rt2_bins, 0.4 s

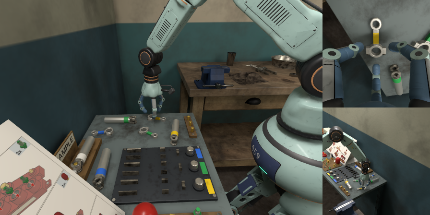R 439 -262 40, 1 0 -100, 77 64 0, 55, tips 0 -36 147, 31 18 147, -31 18 147. Base. Camera 422 414 432, -3 -88 -48, -100 4 -1

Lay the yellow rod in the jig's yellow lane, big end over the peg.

0 129 126 111 128 128 128 156 128 128 128 128 128 128 128 128 128 128 128 128
